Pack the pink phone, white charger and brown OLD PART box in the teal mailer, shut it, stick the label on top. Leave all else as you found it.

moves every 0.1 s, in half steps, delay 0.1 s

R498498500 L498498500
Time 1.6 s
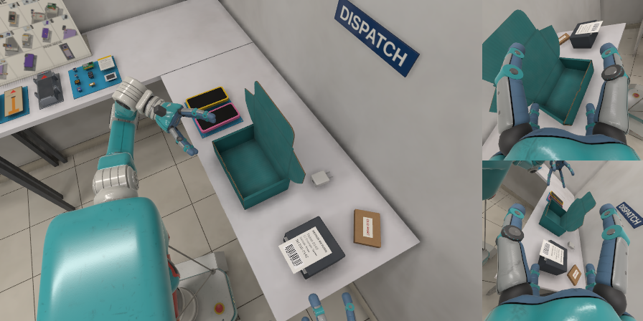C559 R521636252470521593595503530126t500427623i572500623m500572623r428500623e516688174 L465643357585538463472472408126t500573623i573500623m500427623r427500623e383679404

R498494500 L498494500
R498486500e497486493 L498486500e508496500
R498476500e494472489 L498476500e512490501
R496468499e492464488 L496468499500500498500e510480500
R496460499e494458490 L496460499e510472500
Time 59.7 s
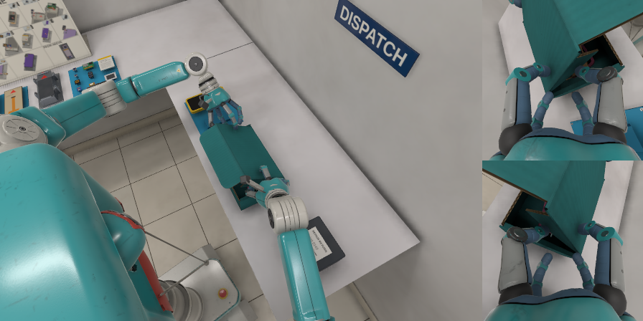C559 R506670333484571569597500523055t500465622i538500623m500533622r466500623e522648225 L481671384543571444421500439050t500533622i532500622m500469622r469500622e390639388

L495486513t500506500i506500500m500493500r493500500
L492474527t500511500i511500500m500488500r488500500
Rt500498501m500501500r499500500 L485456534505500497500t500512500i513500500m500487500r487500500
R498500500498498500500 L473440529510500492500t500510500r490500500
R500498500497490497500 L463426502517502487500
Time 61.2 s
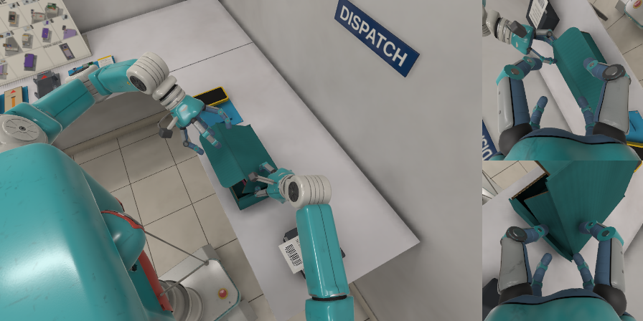C559 R509669333468580550584500554059t500463623i540500624m500535623r464500623e527637234 L474638347560574470425539446082t500548624i547500623m500453623r453500623e383630393

L517522401510486490500e585544465
Ri496500500 L517534430508486491500e559546464
Ri495500500 L516544463508486493500
L511544488
Ri495500500 L506538499502496498500
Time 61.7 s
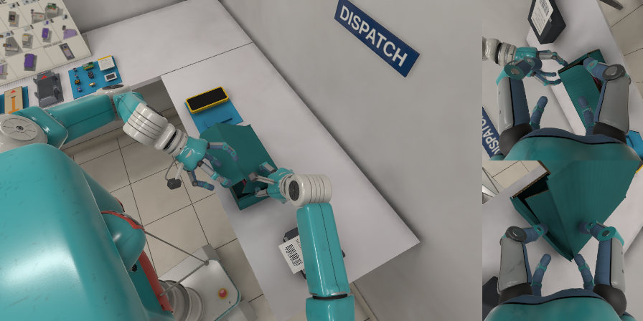C559 R509669333468581549583500555062t500462623i540500623m500537623r462500623e527637235 L479647329568572485435549442082t500548624i547500623m500453623r453500623e400640385

L503530503
Ri494500499 L502522500
L502514500
L500506500
hold
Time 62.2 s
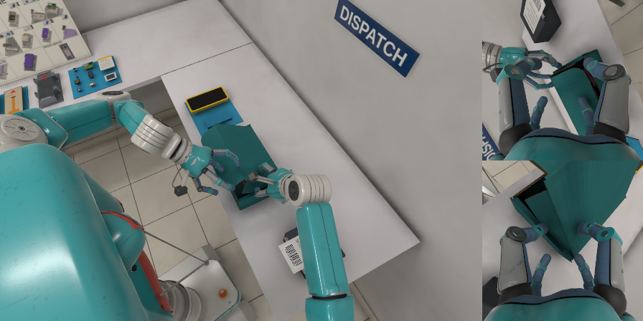C559 R509669333468581549583500555062t500462623i537500623m500537623r462500623e527637235 L480654329568572486436550442082t500548624i547500623m500453623r453500623e397644383

Ri497500500
Lr499500500
hold
R500496498t500496500i502500500m500505500r496500500
R508486493t500488500i513500500m500513500r487500500
R519474488t500485500i519500500m500515500r485500500
R536484493493504492500i515500500m500512500r488500500 Lr498500500
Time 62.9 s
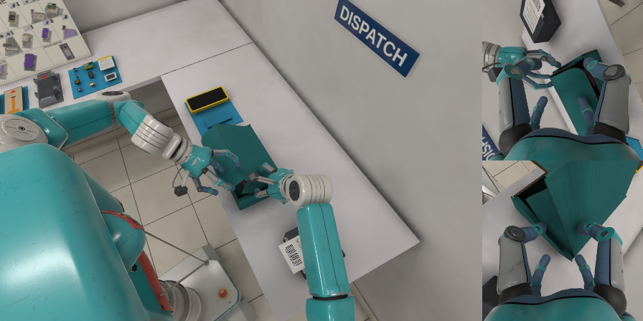C559 R510668332468581549583500555071t500458623i539500623m500542623r458500623e527636234 L480654329568572486436550442082t500548624i547500623m500453623r453500623e397644383

R552506505486510487500
R565530514480514488500i502500500
R570548517476518489500
R550554515480516490500
R524552511485510493500
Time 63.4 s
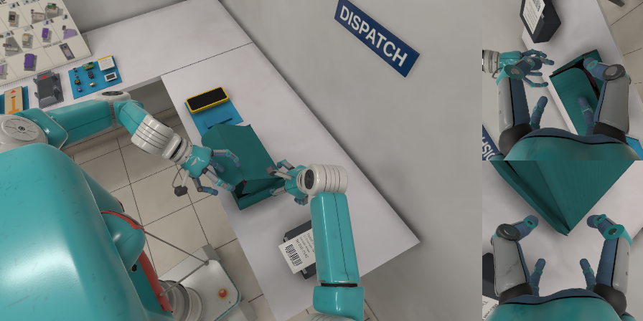C559 R523671334478588541588499548094t500447623i554500623m500553623r447500623e528631240 L480654329568572486436550442082t500548624i547500623m500453623r453500623e397644383

R503546505493506496500
R489536496 L500500500
R482524490500500500500 L504508501498502500500r498500501
R483510492 L510516502
R489504496 L512518503500502500500
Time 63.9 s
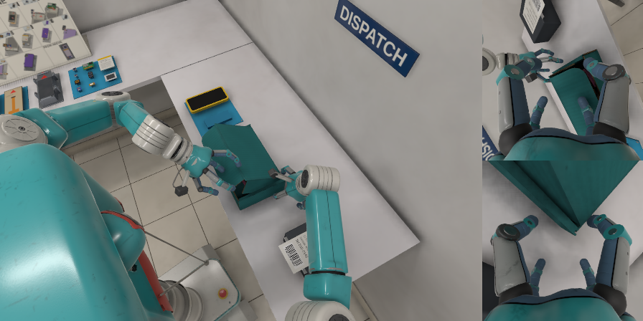C559 R526684335484593534591500542094t500446623i554500623m500554623r447500623e524633244 L481655329568572485435549442082t500548624i547500623m500453623r452500623e396644383

R493500496 L516518503
L515514505r499500500
L515510505
L511506504
L507502504
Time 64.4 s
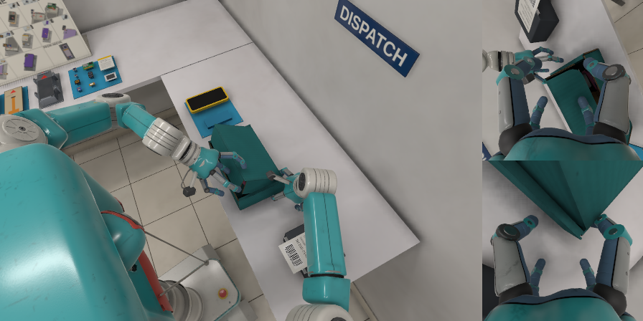C559 R525685334485593535591500541094t500446623i554500623m500554623r447500623e524634243 L484660331567572485435549442082t500548624i547500623m500453623r452500623e396645383

L504500501r499500500
hold
hold
L506502501502502509500
L510508502504502517500
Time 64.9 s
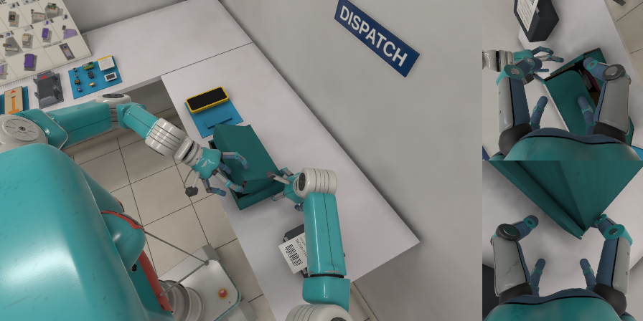C559 R525685334485593535591500541094t500446623i554500623m500554623r447500623e524634243 L485661331567572485435549442082t500548624i547500623m500453623r452500623e396646382

Ri499500500 L508516500506500522500
L505524497506500522500
L501526496504502517500
L497528497505502515500r498500501
L493524496505500515500
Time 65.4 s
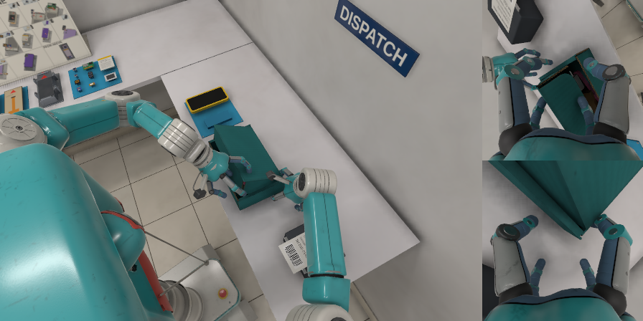C559 R525685334485593535591500541094t500446623i554500623m500554623r447500623e524634243 L486666331553584488427539444083t500548624i547500623m500452623r453500623e405643382

L489520496504500517500e514506491
L489512496504500517500
Ri498500500 L489502496504500517500
L491498496503500515500m500504501
Lm500505500r501500499
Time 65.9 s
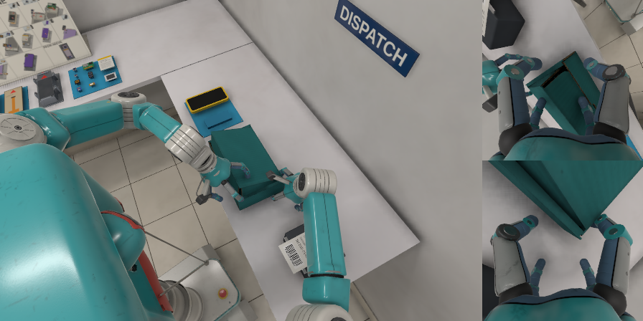C559 R525685334485593535591500541094t500446623i554500623m500554623r447500623e524634243 L484670330541591492422530445086t500548624i547500623m500449623r451500624e410642380

Lm500506500
Lm500507500
Lm500508500
hold
Lt500505499i506500500m500503501r495500500
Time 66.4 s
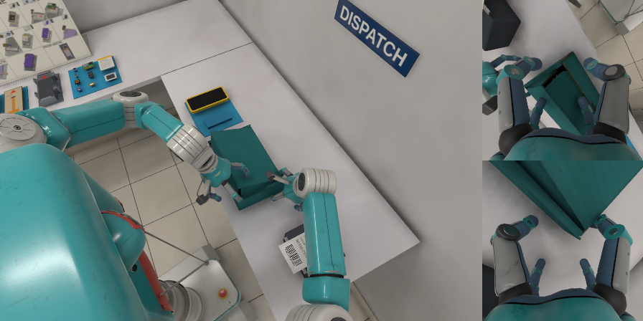C559 R525685334484593534591500542094t500446623i553500623m500554623r447500623e524634243 L483670330538592492421528446086t500548624i547500623m500449623r452500623e411642380

L493502496t500510499i510500500m500497501r490500500
Ri500500501 L489506494500502502500m500496501
L489510494t500505500m500496501
L489510494m500497501
L489510494
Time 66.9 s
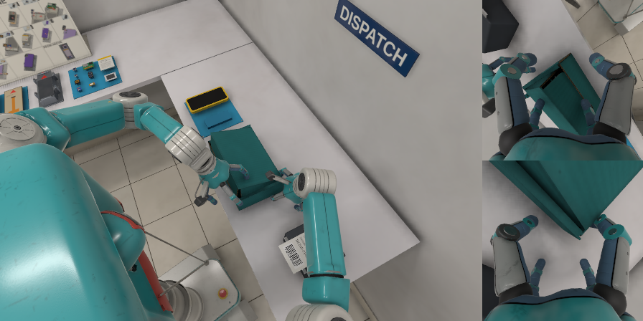C559 R525685334484593534591500542094t500446623i553500623m500554623r447500623e524634243 L482671329538592492420528446099t500557623i556500623m500445623r444500623e410642380

L489512494i501500500
L491518496m500501500
L491526496m500502500
L491530496m500503500
Ri500500499 L493530496m500504500
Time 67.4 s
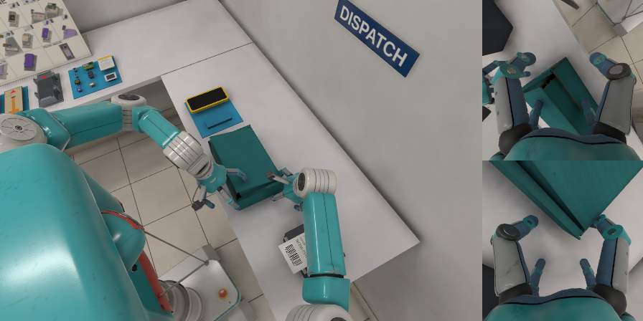C559 R525685334484593534591500542094t500446623i553500624m500554623r447500623e524634243 L479676328538592492420528446105t500558623i557500623m500440623r442500623e408645379

L495524497
L496520499m500506501
L498512500
Ri501500500 L498506500m500507501
Lm500507501
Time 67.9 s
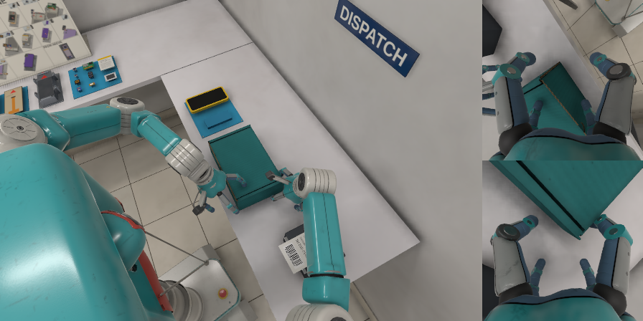C559 R525685334484593534591500542094t500446623i553500623m500554623r447500623e524634243 L479682327537592492420528447105t500558623i558500623m500439623r442500623e406647379

hold
Lm500508501
hold
R500496500 L497498497m500509501
R508488502 L493484496
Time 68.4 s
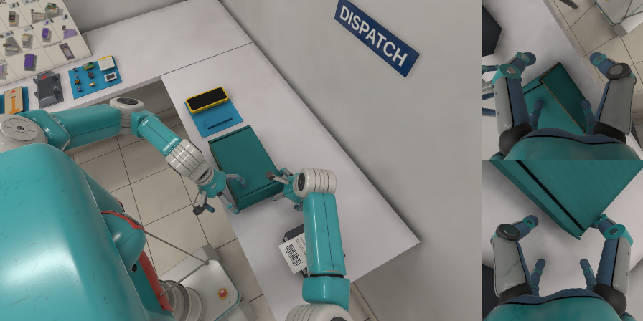C559 R525685334484593534591500542094t500446623i554500623m500554623r447500623e524634243 L479682327538592492420528447105t500558623i558500623m500440623r442500623e405647378

R518478504 L489470496m500509501
R522468501 L489456496m500502500e510492502
R521460498 L489450496m500496500
R515444497 L491454494m500495500
R509434496e519466498 L495462497m500496500
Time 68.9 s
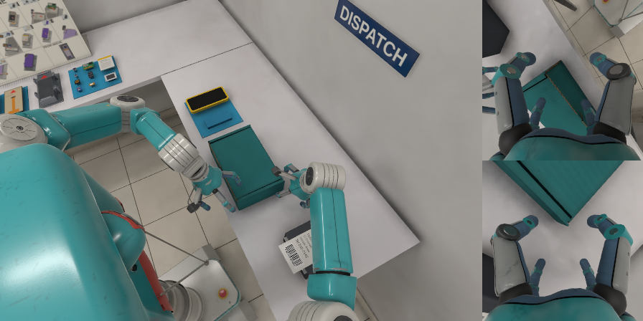C559 R529679334484593534591500542094t500446623i554500623m500554623r447500623e526631244 L476674326537593492420527446098t500558623i558500623m500447624r442500623e407645379

R505444495 L497476497
R503460497 L498486500
R503476497 L498492500
R500484498
hold
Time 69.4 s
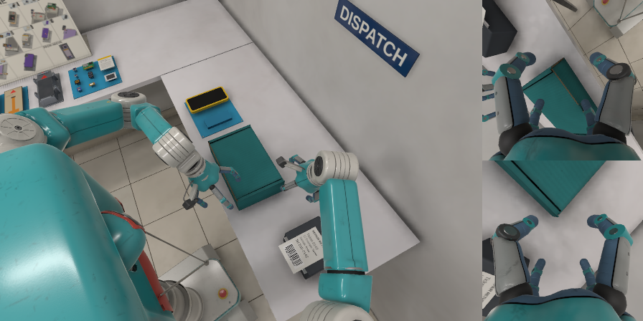C559 R531667334484593534591500542094t500446623i554500623m500554623r447500623e529625243 L476669326537593492420527446101t500558623i558500623m500443624r442500623e409643380

hold
hold
B496500500
B484500500
B469500500
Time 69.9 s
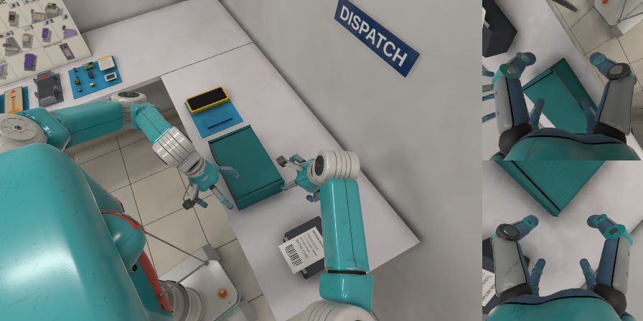C559 R531667333484593534591500542094t500446623i554500623m500554623r447500623e528624243 L475669326537593491420527446101t500558623i558500623m500443624r442500623e409643380

B458500499
B456500499
B462500499
B475500499
hold
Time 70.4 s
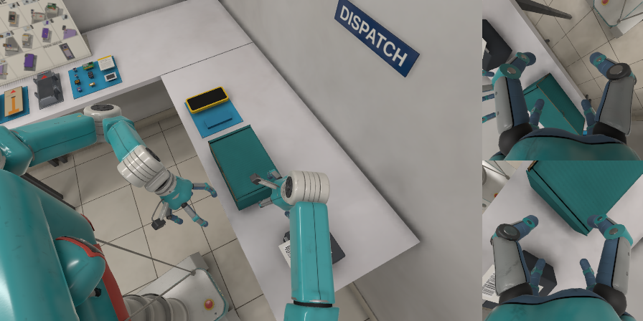C559 R514666321485593534591499542094t500446623i554500623m500554623r447500623e512624231 L458668314537592492420527446102t500558623i558500623m500443624r442500623e393643368

hold
hold
hold
hold
hold
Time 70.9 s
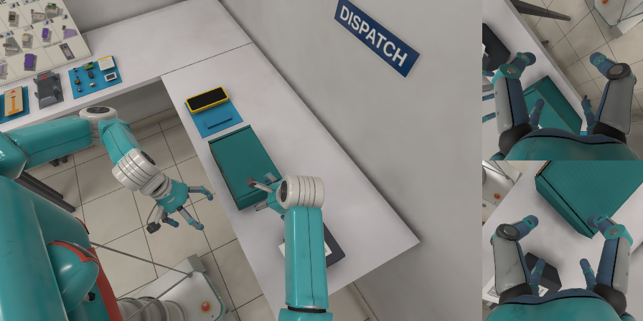C559 R512667320484593534591500542094t500446623i554500623m500554623r447500623e510624230 L457669312537593492420527446102t500558623i558500623m500443624r442500623e390643367

hold
hold
hold
R496494483508510493500t500503500i497500500m500498500r503500500 L506494520494492499500t500496500i498500500m500501500r503500500
R493492468515520489500t500511500i488500500m500489500r511500500 L515490544488482497500t500488500i489500500m500510500r512500500
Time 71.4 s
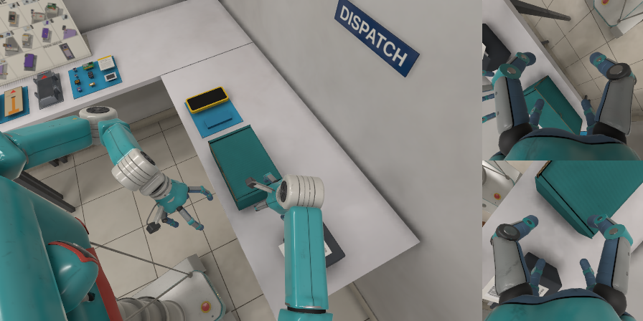C559 R512667320484593534591500542094t500446623i554500623m500554623r447500623e510624230 L457669312537593492420527446102t500558623i558500623m500443624r442500623e391643367

R489490457517524485500t500512500i487500500m500488500r512500500 L518488559482476496500t500488500i488500500m500511500r513500500
R485488456518524483500i488500500m500488500r512500500 L521486566480474496500t500491500i488500500m500511500r513500500
R481490455518524481500t500505500i488500500m500488500r512500500 L522486568478474495500i488500500m500511500r512500500
R481492455519526479500t500506500i488500500m500488500r512500500 L524486569478474497500t500497500i488500500m500511500r512500500
R481494455517526479500t500511500i490500500m500489500r510500500 L522486568478474499500t500496500i488500500m500512500r512500500e474502505
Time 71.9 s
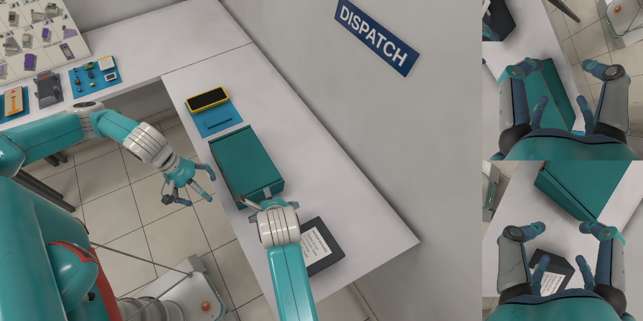C559 R510665310506586550596481521068t500459623i539500623m500540623r461500623e514631212 L463666328543589485434519427076t500545623i543500623m500456624r458500623e381641371

R481496455517524479500t500511500i495500500m500495500r505500500 L522484568478474499500t500491500i488500500m500513500r512500500
R485498458515524477500t500505500i496500500m500496500r504500500 L522486568475474501500t500488500i488500500m500513500r512500500
R486500458515524477500t500502499m500496499r504500499 L522486568475474501500t500488500i487500500m500513499r512500500
R490502459513524476500t500506498i489500497m500488497r511500497 L523486566475476501500t500488500i487500500m500514500r512500500
R494504460513526476500t500503499i497500499m500496499r504500499 L523486566475478503500t500488500i487500500m500513500r512500500
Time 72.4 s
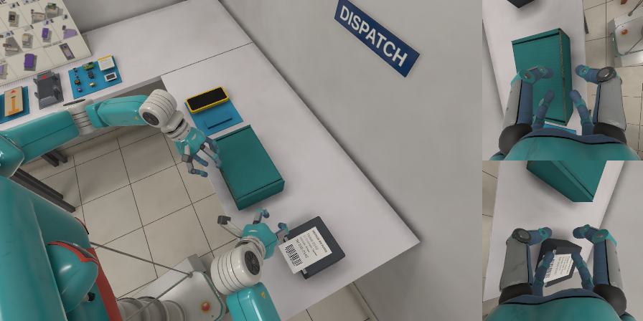C559 R507664299533575558593463496047t500470623i530500623m500530623r470500623e512639200 L468663345547585477452502412049t500534623i528500624m500472624r473500623e376641373

R498506461514526474500t500506499i493500498m500493498r507500498 L523486566474478505500t500488500m500512500r511500500
R500510461512524474500t500498502i505500502m500505502r495500502 L523486566474478505500t500488500i493500499m500507499r506500500
R504512464512524474500 L521486564476478505500t500494499i494500498m500506498r505500498
R505512466512524474500t500497501e478528489 L523486566474478507500t500489494i480500489m500519489r519500489
R507514467512524474500m500503500e479524491 L523486566474480509500t500496499i499500499m500501499r502500499
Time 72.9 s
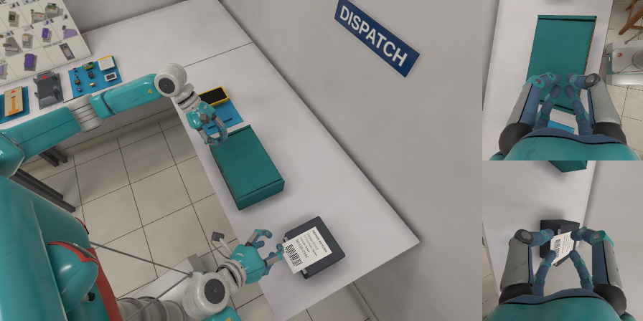C559 R507667288564555555576444468040t500473623i526500623m500526623r474500623e506649194 L475660365550580466475476406013t500515623i512500623m500488623r488500623e379638374

R511516468510524473500i501500500 L521486562476480509500t500492496i490500494m500510494r510500494
R510514472509520477500 L517488553480484508500t500487492i481500486m500521485r519500486
R509510479508516481500 L512490539484488507500t500502502i504500502m500497502r496500502
R505506487505512487500 L509494524489492504500t500503502i502500501m500500501r499500501
R502502492502506492500 L505496513494496501500i501500501m500501500
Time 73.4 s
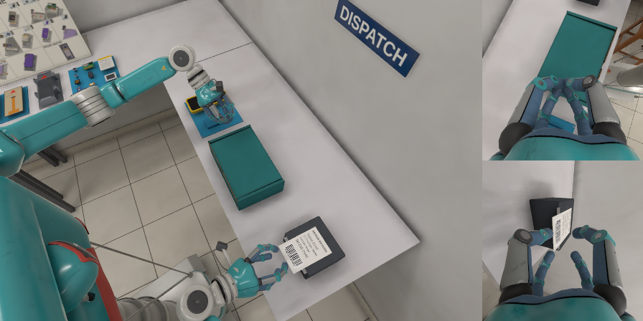C559 R511670280583534544555434448044t500472623i529500623m500528623r472500623e500655192 L480657381551575458492455411002t500508620i506500620m500493621r494500620e388632375

Lt500500502i503500502m500498501r497500502
Lt500497499i496500498m500506497r504500498
R500498498 Lt500491495i487500492m500514491r513500492
Lt500501501i502500502m500498501r498500502
R500500500 Li504500503
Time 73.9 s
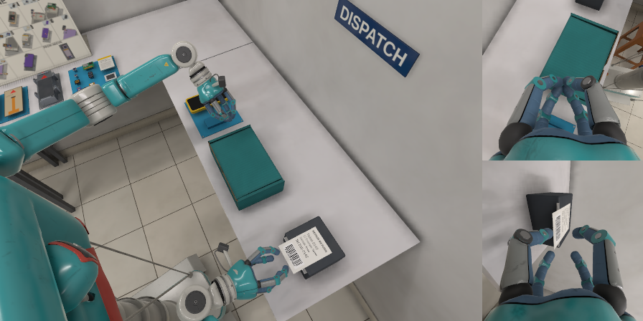C559 R511671279585531542551433446044t500472623i529500623m500529623r472500623e499656192 L481657382551574456494452412004t500509622i508500621m500492622r493500621e389631374

R507510504500502500500 Li504500502r496500502
R516522510500504500500
R520526512500504500500e499502512
R522522513500504500500e502498511
R524514511e503496507 L498496500
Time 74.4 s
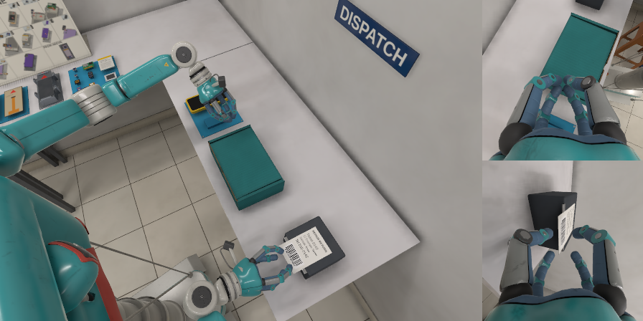C559 R514675281586531540550433445044t500472623i529500623m500529623r472500623e499656193 L481657382551574456494453412008t500511623i511500623m500489623r490500623e389631374

R524506511e505496505
R515500505
hold
hold
hold
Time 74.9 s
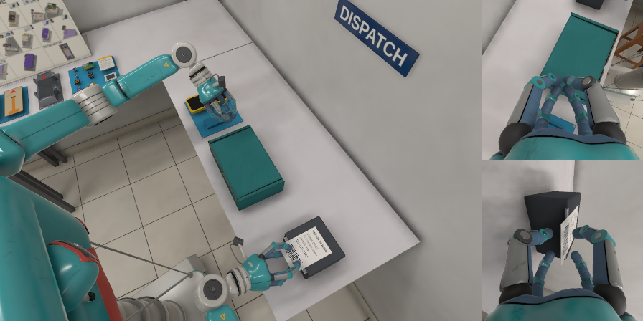C559 R519678283587531539549433445044t500472623i529500623m500529623r472500623e500656194 L481657382551574456494453412008t500511623i511500623m500489623r489500623e389631375

Rt500504500i495500500m500496500r505500500
Rt500505500r506500500
Rt500505500i495500500m500496500r506500500
Rt500505500i494500500m500495500r506500500
Rt500505500i495500500r506500500
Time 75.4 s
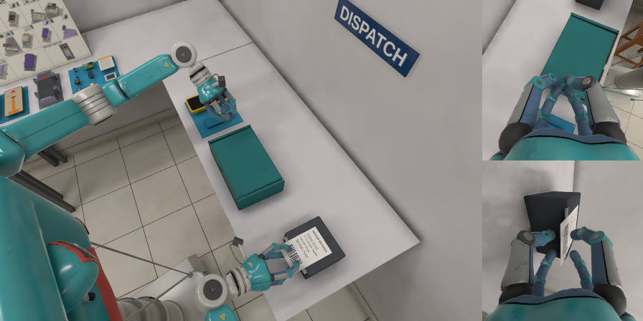C559 R519678283587531539549433445036t500476623i524500623m500525623r477500624e500655194 L481657382551574456494453412008t500511623i511500623m500489623r489500623e389631375

Rt500505500i494500500m500495500r506500500
Rt500505500i494500500m500495500r506500500
Rt500505500i494500500m500495500r506500500
Rt500505500i494500499m500495500r506500499
Rt500505500i494500499m500495500r507500499
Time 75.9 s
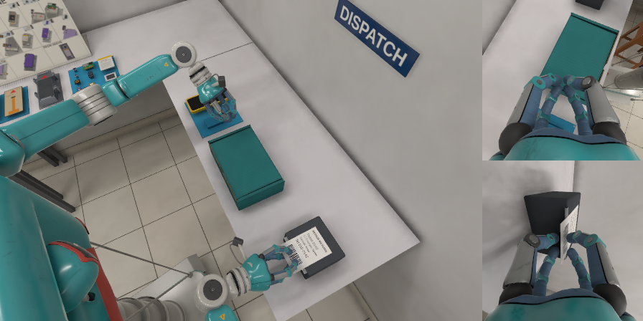C559 R519678283587531539549433445022t500484623i516500624m500519623r485500624e500655194 L481657382551574456494453412008t500511623i511500623m500489623r489500623e389631375

Rt500505500i494500500m500495500r506500500
Rt500505500m500495500r505500500
Rt500505500i495500500m500495500r506500500
Rt500505500i500500499m500495500r506500500
Rt500506500i500500499m500495500r506500499
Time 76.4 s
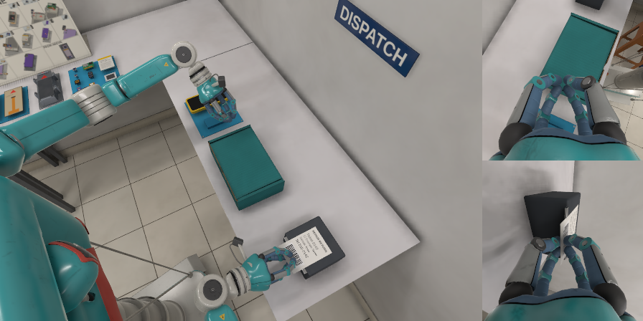C559 R519678283587531539549433445008t500491624i511500624m500512623r492500624e500656194 L481657382551574456494453412008t500511623i511500623m500489623r489500623e389631375

Rm500494500
Rt500505497i492500497m500494497r509500495
Rt500510493i485500493m500487491r517500490
Rt500514490i480500488m500480486r523500484
Rt500514490i479500487m500480486r524500483
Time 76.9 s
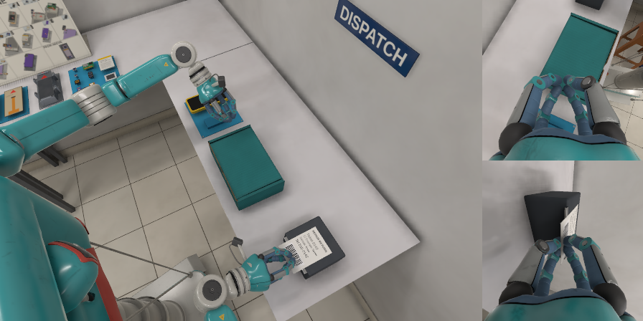C559 R519677283587531539549432445003t500493624i510500623m500509624r493500625e500656194 L481657382551574456494453412008t500511623i511500623m500489623r489500623e389631375

R498500500m500481487r523500484
R493494496
R485484495
R479474491i481500488m500483489
R476464489
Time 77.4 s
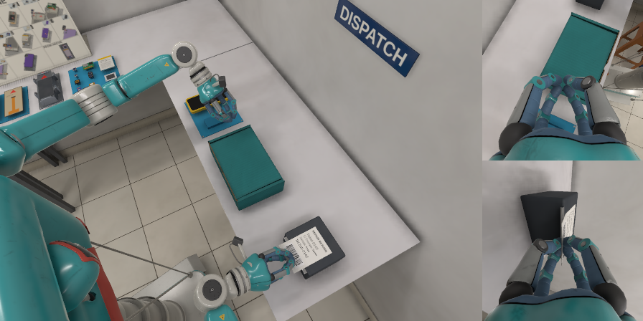C559 R519676283587531539549432445000t500494623i507500622m500507622r494500624e500655194 L481657383551574456494453412008t500511623i511500623m500489623r489500623e389631375

R483452492t500510495i488500494m500489494r517500490e509490504
R489442496e515484507
R488438497500496500500i488500493e516482503
R486442499500488500500t500510494e517482498
R486458509500478500500e521478486
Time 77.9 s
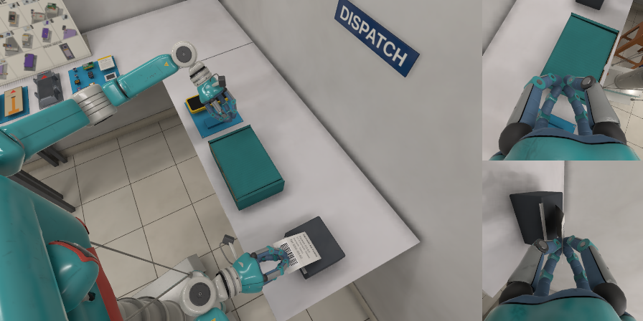C559 R514663281586531541550433446000t500494623i507500623m500507622r494500624e502653195 L481657383551574456494453412008t500511623i511500623m500489623r489500623e389631375

R489476522500468500500e523472480
R488488536502464500500e522472482
R486496546502462500500e521474490
R485500552500462500500e519476498
R484502554500462500500e518474502
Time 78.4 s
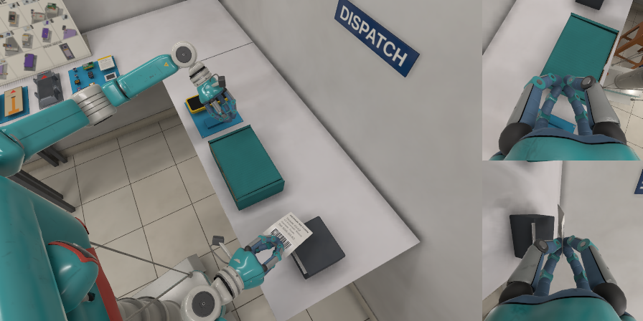C559 R511657287573531561562433460000t500494623i507500623m500507622r494500624e508646192 L481657382551574456494453412008t500511623i511500623m500489623r489500623e389631375

R484504556502462500500e517474506
R485504558502462500500i486500492m499488493r518500489
R485502558500462500500
R485500558500462502500i487500492m499489493r517500489
R485500558500462502500e517468524
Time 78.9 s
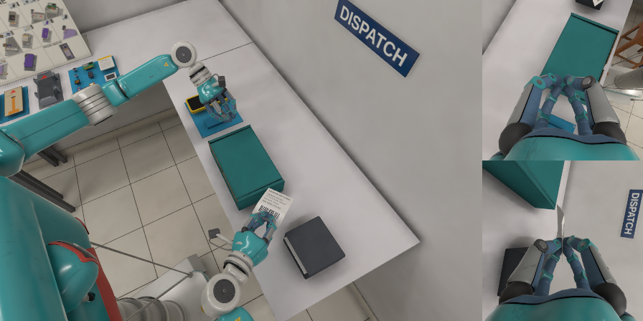C559 R505659305544531584573432486000t500494623i507500623m500507622r494500624e513639194 L481657382551574456494453412008t500511623i511500623m500489623r489500623e389631375

R485498558500462500500m499488493r518500489e518464530
R485496560502462500500m499489493r517500489e515464536
R485494560502462500500
R485494560500462500500
R485494560500462500500m499489494
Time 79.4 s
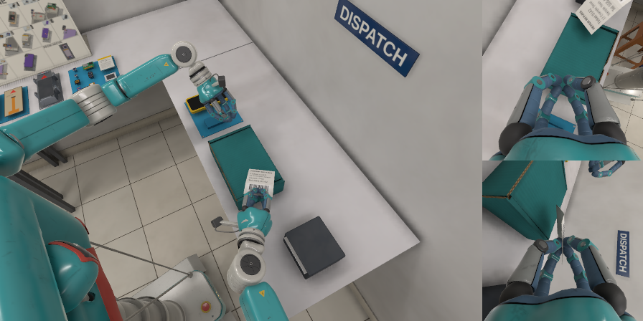C559 R501659322512531594573433512000t500494623i507500623m500507622r494500624e516630203 L481656382551574457494453412008t500511623i511500623m500489623r489500623e389631375

R486492565500462500500m499489494
R486492566500462502500m499489494
R486490573500462502500m499489494
R486490573502464500500m499489494
R488492563502470500500m499489494
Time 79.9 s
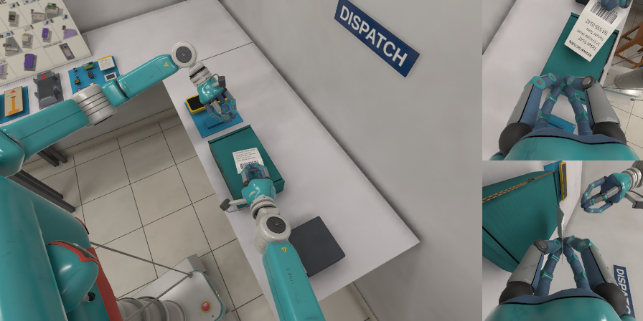C559 R497658340478531593564433538000t500494623i507500623m500507622r494500624e516618222 L481657382551574457494453412008t500511623i511500623m500489623r489500623e389631375

R492494547500478500500m499489494
R494494529500486500500m499489494
R495496515500492500500m499489494
Rm499489494
R500496500m499489494
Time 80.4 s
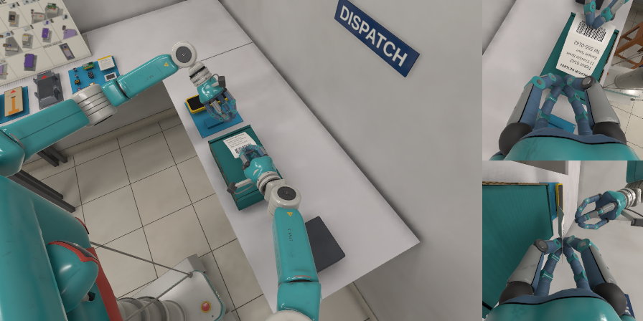C559 R494657352461531587556433549000t500494623i507500623m500507622r494500624e509614238 L481657382551574456494453412008t500511623i511500623m500489623r489500623e389631375

Rm499489494
Rm499489494
R498500498m499489494 L501498496
R500514492m499489494 L506510481
R503530486m499489494 L514522464500498500500e505526485
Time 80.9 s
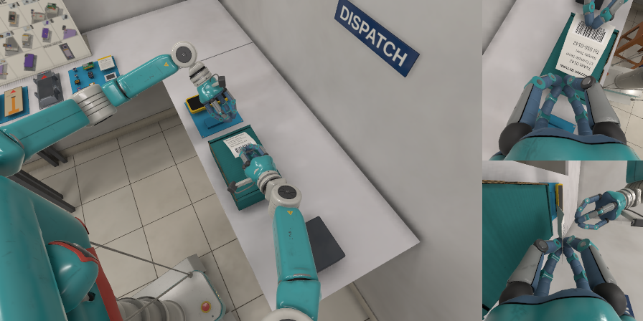C559 R494657352461531587556433549000t500494623i507500623m500507622r494500624e509614238 L481657382551574456494453412008t500511623i511500623m500489623r489500623e389631374

R504540482500498500500m499489494 L519536449
R504542482m499489494 L523544440
R503536484m499489494 L520544447
R503530486m499489494 L514540462502498500500
R501526488m499489494 L507538477
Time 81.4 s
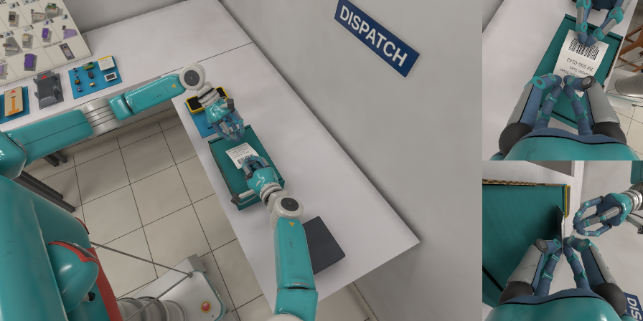C559 R495666349460531586555433549000t500494623i507500623m500507622r494500624e507621236 L486666371551574457495453412008t500511623i511500623m500489623r489500623e391639370

R502520490m499489494 L503534488500500500500
R502512492i487501492m499489494 L499530496
Ri487501492m499489494 L500520498
Ri487501492m499489494 L502508490
R498496502i487501492m499489494 L506500483
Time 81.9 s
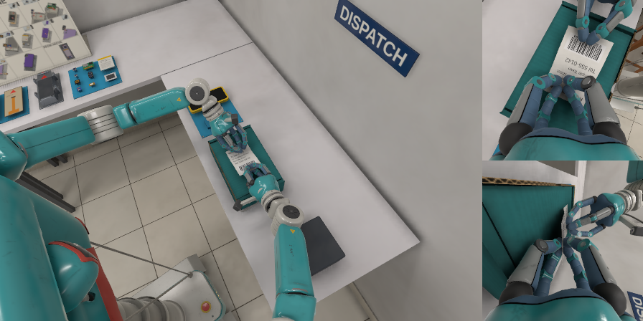C559 R496672346460531586556433549000t500494623i507500623m500507622r494500624e507625235 L488676367551575458495453412008t500511623i511500623m500490623r490500623e392642367

Ri487501492m499489494 L507498477
R498498502i486501491m499488493r518500489 L509498477
Ri487501492m499489494r517500490 L509498479
R497498503t500511493i485501490m499487492r519500488 L508498481m500498501r498500501
Rt500513492i483501489m499485491r521500487 L505498487
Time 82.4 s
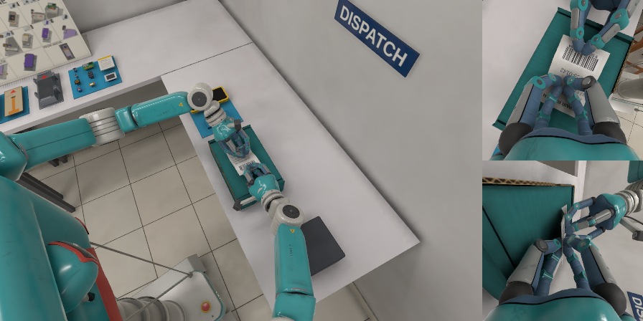C559 R496672346460531586556433549000t500494623i507500623m500507622r494500624e507625235 L490676362551575458495453412008t500511623i511500623m500490623r491500622e393643366

Rt500514491i482501487m499484489r522500484 L502500492r497500502
Rm499484489 Lm500498501r496500502
Ri482501488m499484490r522500485
Rt500510494i486501492m499488493r517500490
R495496503t500504498i495500498m500496498r506500497 L501504496r495500502
